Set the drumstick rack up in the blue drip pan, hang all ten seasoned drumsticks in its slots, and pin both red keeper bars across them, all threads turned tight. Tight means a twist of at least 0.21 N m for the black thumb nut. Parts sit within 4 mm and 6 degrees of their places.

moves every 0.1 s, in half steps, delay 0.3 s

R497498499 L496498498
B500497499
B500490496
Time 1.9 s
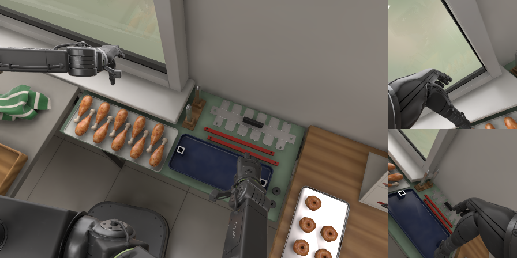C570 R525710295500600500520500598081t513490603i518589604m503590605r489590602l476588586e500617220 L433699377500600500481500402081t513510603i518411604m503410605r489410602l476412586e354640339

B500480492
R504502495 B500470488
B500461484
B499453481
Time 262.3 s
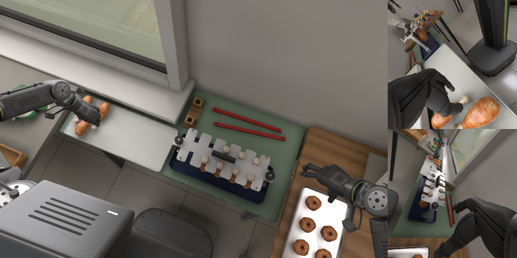C570 R577705286500600500439500579081t513489603i520588605m505590605r491534555l482533550e578651198 L395757355483598507409482538018t513482605i513440605m506463562r492466555l483468550e352665313

hold
L502498499
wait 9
L499520496
L499540496
L499552496501500502500e522522516
L499550496
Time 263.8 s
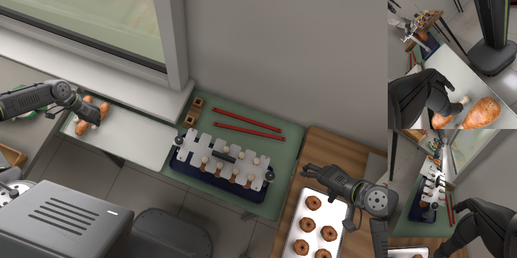C570 R577705286500600500439500579081t513489603i520588605m505590605r491534555l482533550e578651198 L396757355483598507409481538018t513482605i513440605m506463562r492466555l483468550e352665313

L499542498501500502500
L501536497
hold
L499512498
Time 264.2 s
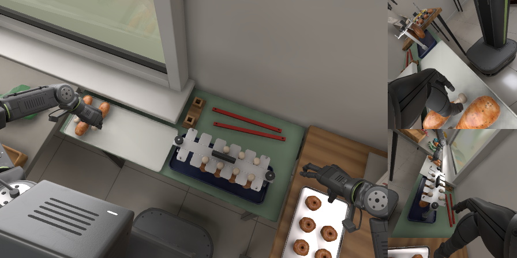C570 R577705286500600500439500579081t513489603i520588605m505590605r491534555l482533550e579651198 L395764355482598507409481537018t513482605i513440605m506463562r492466555l483468550e355668315

L499502498
hold
Li500499500
hold
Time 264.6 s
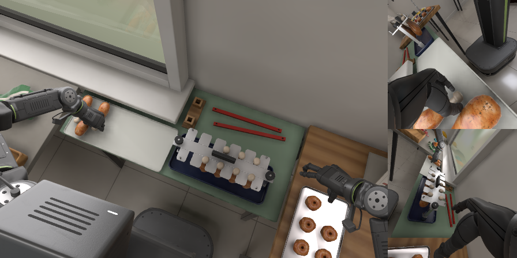C570 R577705286500600500439500579081t513489603i520588605m505590605r491534555l482533550e579650198 L396769355482598507409481538018t513482605i513440605m506463562r492466555l483468550e357671316

hold
Lt500495500i500504501
Li500504500
Lt500495500i500505500
Lt500495500i500506500
Lt500500499
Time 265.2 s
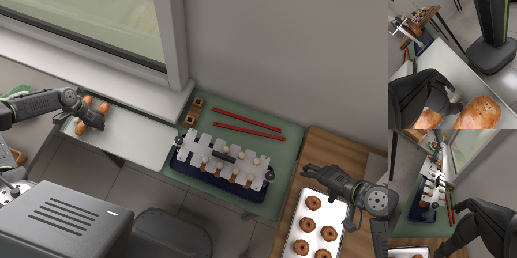C570 R577705286500600500439500579081t513489603i520588605m505590605r491534555l482533550e579650198 L396769355482598507409481538015t513480605i513441606m506463562r492466555l483468550e357671316

Lt500497499i500503499l500500499
Lt500492498i501506498m500500498r500500498l500500498
Lt501491498m500500497
Lr500500497l501500498
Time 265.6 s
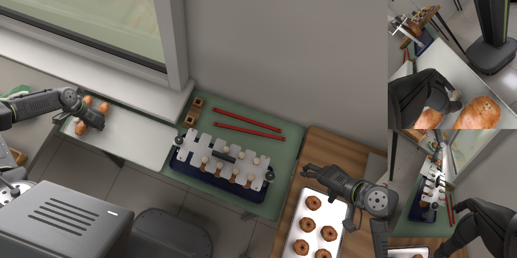C570 R577705286500600500439500579081t513489603i520588605m505590605r491534555l482533550e579650198 L396769355482598507409481538011t513478605i512445606m506463562r492466555l483468550e357671316

Lt500495499i500503499m500500497l500500498
Lr500500498
Li501504499l500499499
Lr500499499
hold
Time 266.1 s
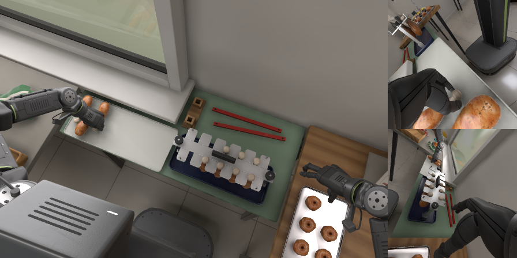C570 R577705286500600500439500579081t513489603i520588605m505590605r491534555l482533550e579650198 L396769355482598507409481537010t513477604i513445605m506463558r492466552l482467547e357671316

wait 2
L497474499496500489500
L497446503490500478500
L500416513488500470500
L506402525488500470500
L515396544
L523396558496500489500t501494499i500505499l500500499
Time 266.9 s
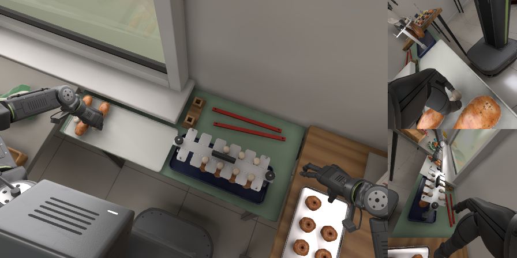C570 R577705287500600500439500579081t513489603i520588605m505590605r491534555l482533550e579650198 L396766355487599505408486538010t512477604i513445605m506463557r492465551l482467546e355670315

L538400557t501493499i500506499m500500499r499500499
L555408545t501496499i500504499e516476524
L582430513e516480522
L606452482i501505499e515486518
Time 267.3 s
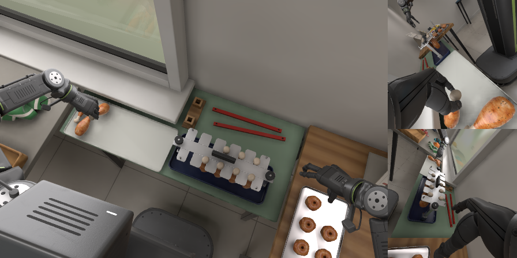C570 R577705286500600500439500579081t513489603i520588605m505590605r491534555l482533550e579650198 L398749361500600500408499538010t512476604i513445605m506463557r492465551l482467546e354666315

L621470459e520494521
L627476451
L628478449t500494499i501506498
L630478448t500493499
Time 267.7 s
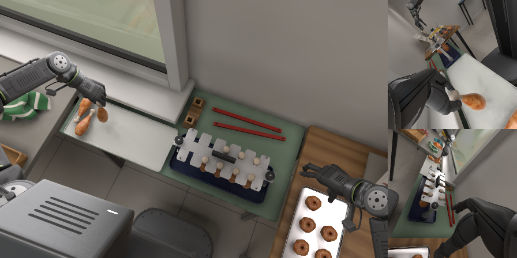C570 R577705287500600500439500579081t513489603i520588605m505590605r491534555l482533550e578651198 L410737365500600500408500538010t513477604i513446605m506463556r491465550l482467546e356663318

L631478450499500498500t501492498i501507498m500500499r500499499l500499499
L630480452
L633482462m500499498r500499498e573506547
L635484474
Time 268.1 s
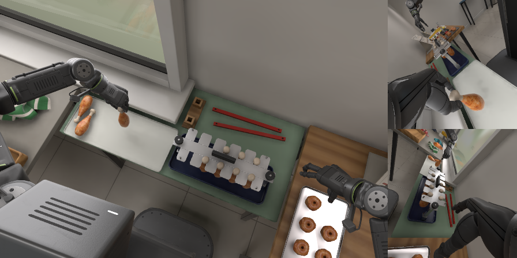C570 R577705286500600500439500579081t513489603i520588605m505590605r491534555l482533550e578651198 L429734358499600500408499538010t513477604i513446605m506463556r491465550l482467546e360663322

L638488490t500493498i501508498l500500499
L637490501
L639494504
L638498502e623512533
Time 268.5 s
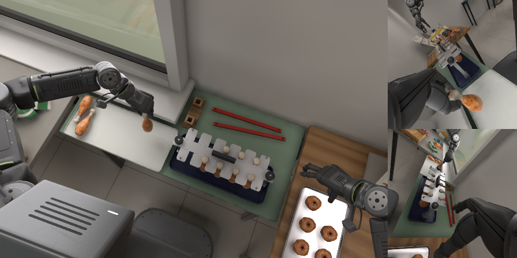C570 R577705286500600500439500579081t513489603i520588605m505590605r491534555l482533550e578651198 L454730351500600500408500538009t513476604i513446605m506462555r491464549l482466545e371664329

L635502489e622508525
L632506473e621508516
L628508455e614510506
L623508446e609512499
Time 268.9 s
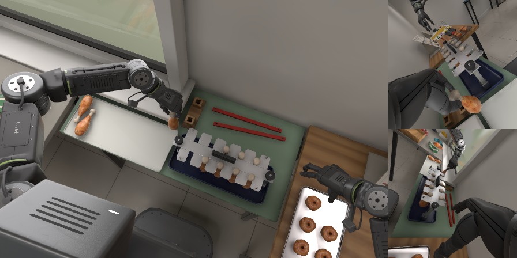C570 R577706286500600500439500579081t513489603i520588605m505590605r491534555l482533550e578651198 L477730351500600499408500538010t513476604i513446605m506462554r491464548l481466544e390666336

L610508444e601510494
L593508450e590508491
L560506465
hold
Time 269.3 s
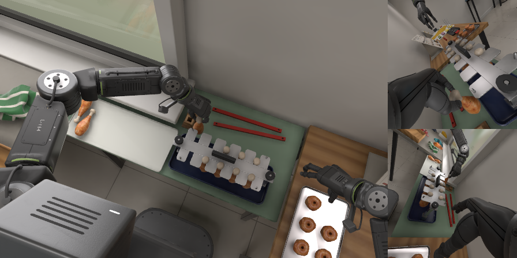C570 R577706286500600500439500579081t513489603i520588605m505590605r491534555l482533550e578651198 L499731346499600499408500538010t513476604i513446605m506462554r491464548l481466544e410668338

hold
hold
hold
L497498499
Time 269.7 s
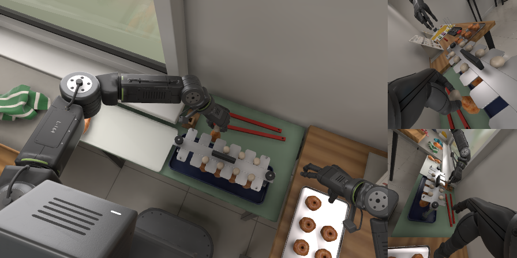C570 R577706286499600500439500579081t513489603i520588605m505590605r491534555l482533550e578651198 L512732339500600500408500538010t513476604i513446605m506462554r491464548l481466544e421669337

hold
hold
hold
hold
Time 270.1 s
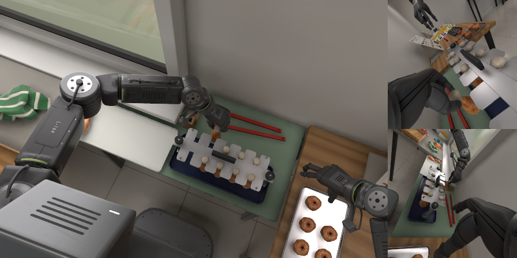C570 R577705286500600500439500579081t513489603i520588605m505590605r491534555l482533550e578651198 L512733339500600500408500538010t513476604i513446605m506462554r491464548l481466544e421669337

hold
hold
L496498499
hold
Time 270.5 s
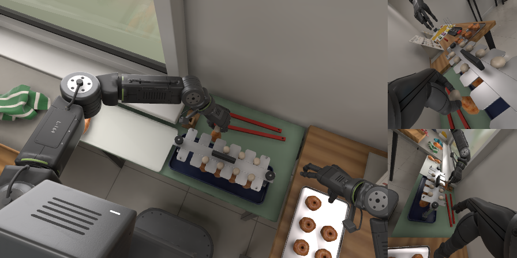C570 R577706286500600500439500579081t513489603i520588605m505590605r491534555l482533550e578651198 L512732339500600500408500538010t513476604i513446605m506462554r491464548l481466544e421669337

hold
hold
hold
hold
